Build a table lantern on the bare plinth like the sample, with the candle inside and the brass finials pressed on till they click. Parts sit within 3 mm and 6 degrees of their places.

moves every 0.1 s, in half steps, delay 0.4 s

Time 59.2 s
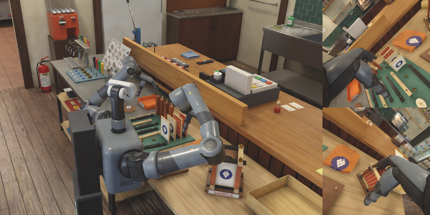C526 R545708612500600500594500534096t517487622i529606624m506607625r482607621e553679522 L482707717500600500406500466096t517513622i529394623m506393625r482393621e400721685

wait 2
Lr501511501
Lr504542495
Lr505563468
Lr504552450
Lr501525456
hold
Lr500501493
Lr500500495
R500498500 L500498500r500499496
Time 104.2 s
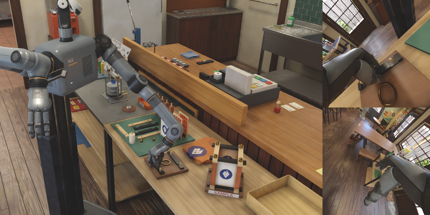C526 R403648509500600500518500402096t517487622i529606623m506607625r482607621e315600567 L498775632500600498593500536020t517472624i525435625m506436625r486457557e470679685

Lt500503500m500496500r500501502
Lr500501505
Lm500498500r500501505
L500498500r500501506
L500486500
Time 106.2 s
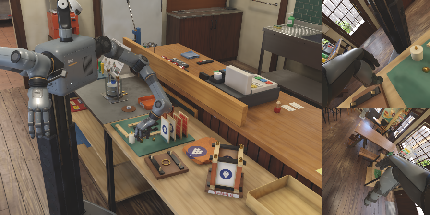C526 R403648509500600500518500402096t517487622i529606623m506607625r482607621e315600567 L479754664501600499591500541031t516478624i526430625m506429625r487460567e469668744

L444502590500496500500
L444504590500496500500
L445510592501496502500
L446516589501496502500
L447526588500496500500
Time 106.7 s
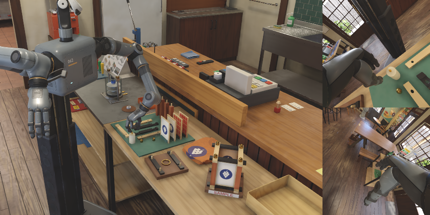C526 R403648509500600500518500402096t517487622i529606623m506607625r482607621e315600567 L462754692500600500590500544031t516478624i526430625m506429625r487460567e459655763

L449538583
L458554569500498500500
L469566551
L483560528
L494542510
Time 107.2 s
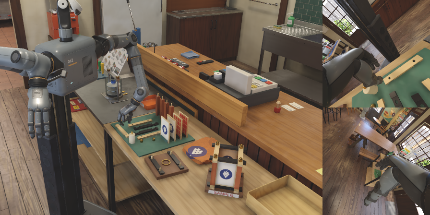C526 R403648509500600500518500402096t517487622i529606623m506607625r482607621e315600567 L447758716500600499588500548031t516478624i526430625m506429625r487460567e449641772

L500522500
hold
hold
L500500500500498500500
hold
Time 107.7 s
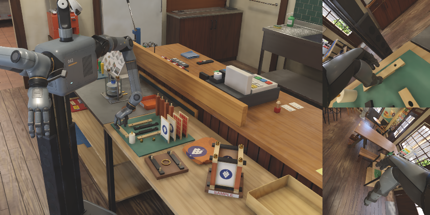C526 R403647509500600500518500402096t517487622i529606623m506607625r482607621e315600567 L440772728500600499587501549031t516478624i526430625m506429625r487460567e444649774

hold
hold
L501510502
L503522501
L503524501
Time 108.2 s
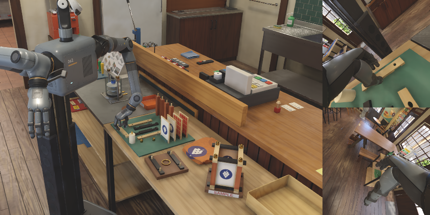C526 R402648509500600500518500402096t517487622i529606623m506607625r482607621e315600567 L440774728500600499587500549031t516478624i526430625m506429625r487460567e444650774

L501520502
L501512502
L499504498
hold
Lt500499500
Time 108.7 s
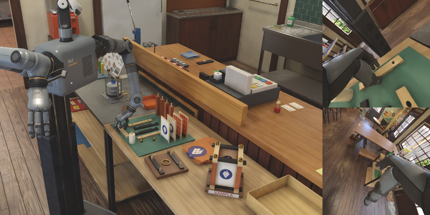C526 R403648509500600500518500402096t517487622i529606623m506607625r482607621e315600567 L441778728500600499587501550031t516478624i526430625m506429625r487460567e443654773

Lt500496500i500503500m500503500
Lt500494500i500505500m500506500
Lt500494500i500505500
Lt500494500i499505500m500506500
Lt500494500i499505500m500506500
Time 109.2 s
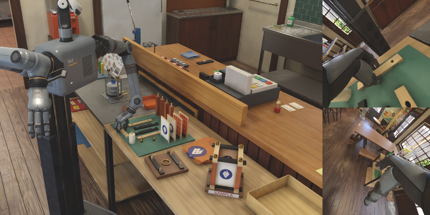C526 R403648509500600500518500402096t517487622i529606623m506607625r482607621e315600567 L441779728500600499587500549031t517477624i526430625m506430625r487460567e443655772

Lt500497499i500501499m500501499
Lt501493498i500502499m500502498r500500499
Lt501488497i500504499m500503498r500500497
Lt501487497i500505499m500505498
Li500506498r500500497
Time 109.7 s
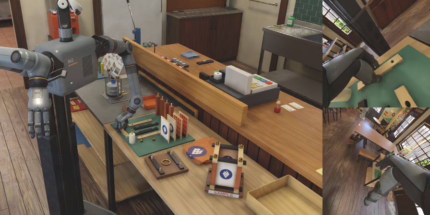C526 R403648509500600500518500402096t517487622i529606623m506607625r482607621e315600567 L441779728500600500587500549021t516473625i525436625m506437626r487460567e443655772

Lm500506498r500500497
Lr500500497
Lr500500497
hold
Lr500499497
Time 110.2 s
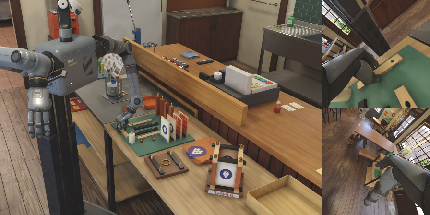C526 R403647509500600500518500402096t517487622i529606623m506607625r482607621e315600567 L441779728500600500587500549020t516472624i525435625m506436625r487460563e443655772

L500498500
L500486500
L500468500r500499498
L504442498499498498500
L510418493499496498500
L523408484500492500500
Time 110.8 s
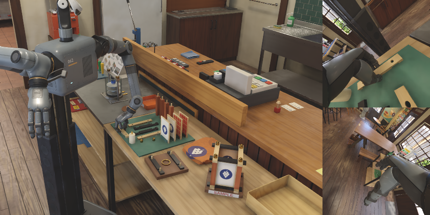C526 R403648509500600500518500402096t517487622i529606623m506607625r482607621e315600567 L440779728500600499587500549020t516472624i525436624m506436625r487459558e443655772

L539410474501486502500
L561432461501478502500
L579458452500472500500
L591482444500470500500
L592500442500468500500
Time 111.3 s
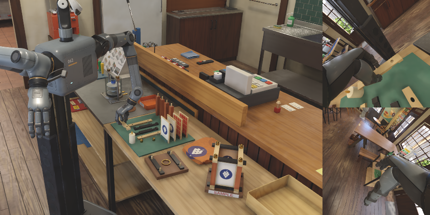C526 R402647509500600500518500402096t517487622i529606623m506607625r482607621e315600567 L443762727501600499585500552020t516472624i525436624m506436625r487458556e446639775

L590510438499466498500
L586510434499466498500
L581510429500466500500
L578510426500466500500
L573510422501466497500
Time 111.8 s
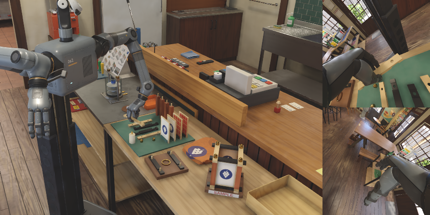C526 R403648509500600500518500402096t517487622i529606623m506607625r482607621e315600567 L464752713500600500569500572020t516472624i525436624m506436625r487458556e450637772

L570510417501466497500
L566510416499466498500
L562508414500464500500
L558508409502464499500
L554508407502466499500
